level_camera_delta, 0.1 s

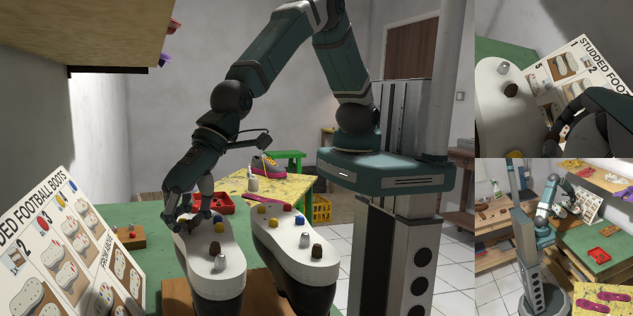R -78 223 527, 0 100 0, -69 0 -72, 3, tips 18 34 107, 18 60 109, 6 43 67. Base. Camera 409, 0 19 98, 100 -1 0

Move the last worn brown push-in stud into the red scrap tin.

R500486509500501500497t503523485i505476482m500500498 B500500500
